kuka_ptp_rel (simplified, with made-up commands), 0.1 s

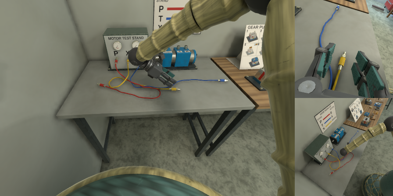R joints 131 -8 48 93 110 97 150, 704 55 925, 23 -77 -59, -96 -28 -1, 50. Torso joints 470. Camera 129 23 1322, 69 20 -70, 29 -96 0

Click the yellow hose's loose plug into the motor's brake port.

PTP_REL {A1 -0.45, A2 -0.02, A3 -0.39, A4 0.00, A5 0.27, A6 -0.10, A7 0.77}
GRIP(33.2)
